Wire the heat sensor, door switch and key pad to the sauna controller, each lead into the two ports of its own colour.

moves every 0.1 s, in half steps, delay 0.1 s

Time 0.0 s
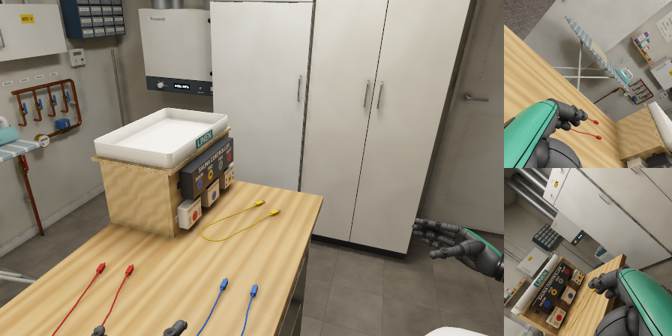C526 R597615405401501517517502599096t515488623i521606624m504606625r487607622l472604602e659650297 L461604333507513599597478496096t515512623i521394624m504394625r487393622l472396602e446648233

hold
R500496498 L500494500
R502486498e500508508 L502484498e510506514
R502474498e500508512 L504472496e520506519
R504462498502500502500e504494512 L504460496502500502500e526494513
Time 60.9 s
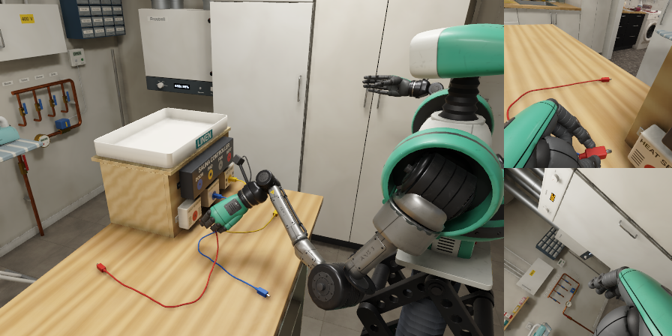C526 R614565579400501498498502600096t515488623i521606624m504606625r487607622l472604602e693620498 L470647464444574538557500582000t515464624i516442625m506455563r490457556l478459551e548637394

L548512563500470498500e514478586
L523514547500482498500e493474554
L495514526e483480526
L486512508
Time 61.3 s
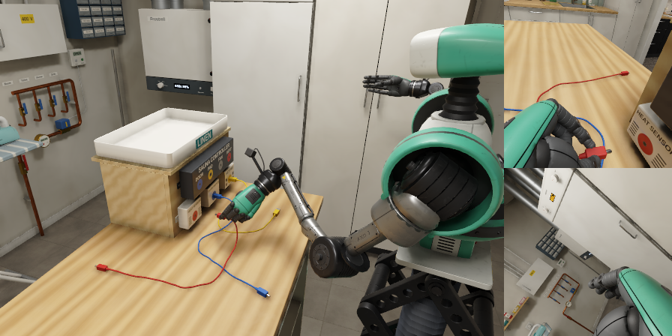C526 R614565579400501498498502600096t515488623i521606624m504606625r487607622l472604602e693620498 L480649477437574524536500593000t515464624i516442625m506455563r490457556l478458551e549633413

L492506502
L498500500
L500498500500500500500
hold
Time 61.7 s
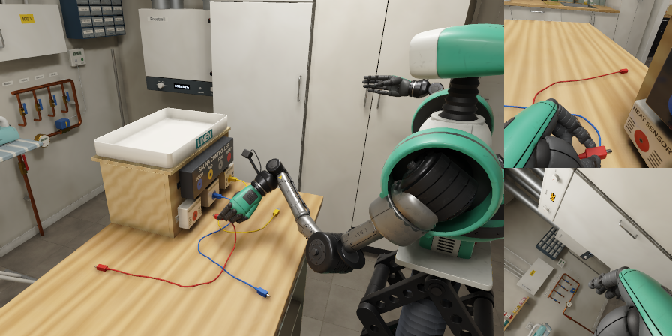C526 R614565579400501498498502600096t515488623i521606624m504606625r487607622l472604602e693620498 L478650477438574524536500593000t515464624i516442625m506455563r490457556l478458551e548632413

hold
L492502502500498500500
L482506506500496500500e488486510
L470510509500494502500e476476515
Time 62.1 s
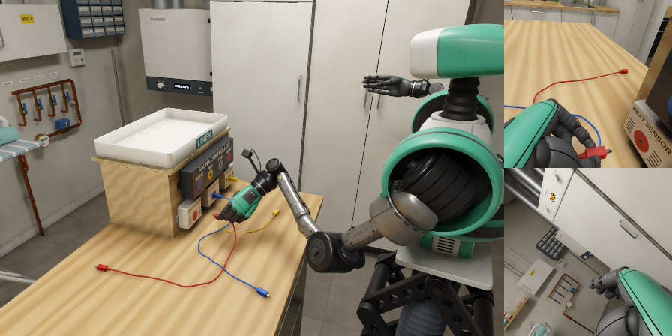C526 R614565579400501498498502600096t515488623i521606624m504606625r487607622l472604602e693620498 L478651477437574524535500594000t515464624i516442625m506455563r490457556l478458551e548632414

L460512511500490502500e469468521
L460510511502490502500e469466523
L466506513502494502500e473466521
L474502509500496500500e480472515
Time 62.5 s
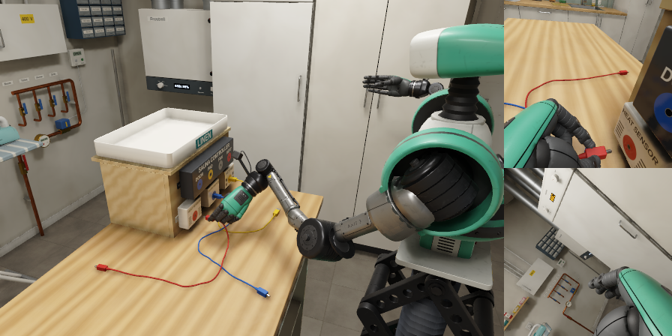C526 R614565579400501498498502600096t515488623i521606624m504606625r487607622l472604602e693620498 L469653480435573520529500596000t515464624i516442625m506455563r490457556l478458551e541624419

L484500506e484480510
L492500504
hold
hold
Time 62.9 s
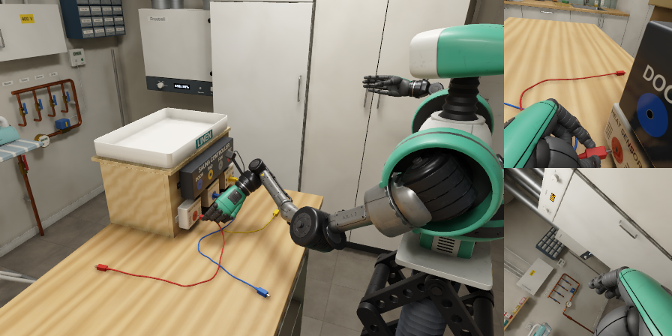C526 R614565579400501498498502600096t515488623i521606624m504606625r487607622l472604602e693620498 L466654481434573519528500596000t515464624i516442625m506455563r490457556l478458551e539621420

L496498500
L492498500
L492498502
L494500502
